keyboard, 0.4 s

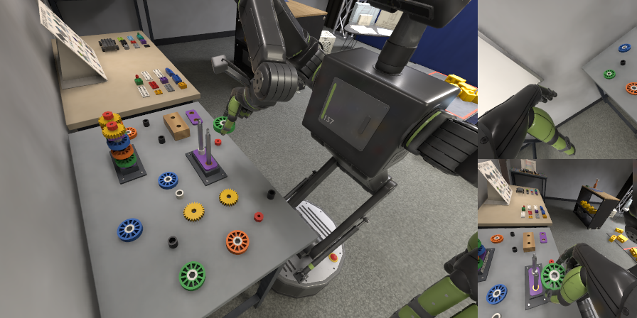R -10 359 490, -41 91 2, 4 0 100, 36, tips 15 11 124, 15 79 125, 6 44 67, -9 40 59, -20 38 54. L 221 257 62, 0 100 0, 85 0 53, 96, tips 15 12 123, 21 -106 124, 4 -106 125, -13 -107 122, -28 -104 102. Base. Camera 565, 5 71 70, 100 -7 0

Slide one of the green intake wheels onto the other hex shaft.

R> a33 f6 w6 k1 x15
